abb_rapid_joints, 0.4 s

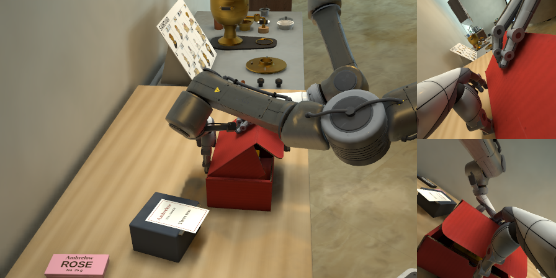R joints 86 27 -119 115 12 -89 137, 609 11 912, 43 -1 -90, 90 -2 43, 104, tips 8 -13 132, 25 113 135, 7 113 136, -12 113 131. L joints 61 19 -45 52 94 -65 -55, 742 14 857, -7 -15 -99, -13 98 -14, 80, tips 11 -3 134, 25 -98 135, 6 -99 135, -11 -99 131. Torso joints 761. Base. Camera 563 984 1493, 16 -84 -51, -99 -16 -4
T_ROB_R: MoveAbsJ [86.1,26.7,-119.4,115.0,11.6,-89.5,137.3], vmax, fine, tool0;
T_ROB_R: g_MoveTo 103.7;
T_ROB_R: Set_thumb [8.4,-13.1,131.8];
T_ROB_R: Set_index [25.0,112.7,134.6];
T_ROB_R: Set_middle [6.5,112.6,135.6];
T_ROB_R: Set_ring [-11.6,112.7,131.5];
T_ROB_L: MoveAbsJ [61.3,19.5,-45.5,52.2,93.6,-65.3,-55.1], vmax, fine, tool0;
T_ROB_L: g_MoveTo 79.6;
T_ROB_L: Set_thumb [10.8,-2.6,133.6];
T_ROB_L: Set_index [24.7,-98.2,135.1];
T_ROB_L: Set_middle [6.4,-98.6,135.4];
T_ROB_L: Set_ring [-11.3,-99.2,131.3];
Set_torso [761.1];
Set_base [0.0,0.0,0.0];

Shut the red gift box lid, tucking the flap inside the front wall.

T_ROB_R: MoveAbsJ [86.2,27.1,-119.1,111.7,12.1,-85.2,136.5], vmax, fine, tool0;
T_ROB_R: g_MoveTo 101.8;
T_ROB_R: Set_thumb [9.1,-5.9,134.3];
T_ROB_R: Set_index [24.9,112.0,134.9];
T_ROB_R: Set_ring [-11.6,112.0,131.4];
T_ROB_L: MoveAbsJ [61.0,19.7,-45.6,53.0,93.4,-65.0,-54.4], vmax, fine, tool0;
T_ROB_L: g_MoveTo 79.2;
T_ROB_L: Set_thumb [10.4,-3.4,133.7];
T_ROB_L: Set_index [24.7,-99.2,136.1];
T_ROB_L: Set_middle [6.4,-98.7,135.4];
T_ROB_L: Set_ring [-11.3,-99.0,131.3];
Set_base [-0.1,-0.1,0.0];
